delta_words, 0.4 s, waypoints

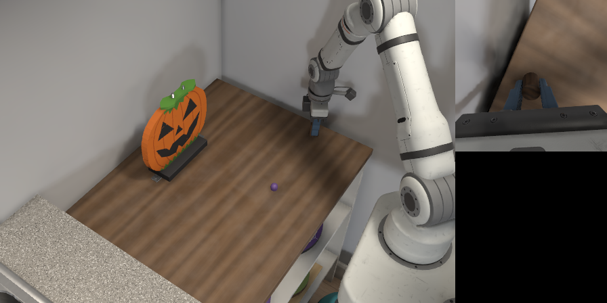R 267 1141 1173, 0 100 -1, -6 -1 -100, 27. Base. Camera 1168, 0 73 68, 100 0 0

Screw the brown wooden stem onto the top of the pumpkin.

R left 79 up 103 near 18 ccw 27 close 10 B500500500
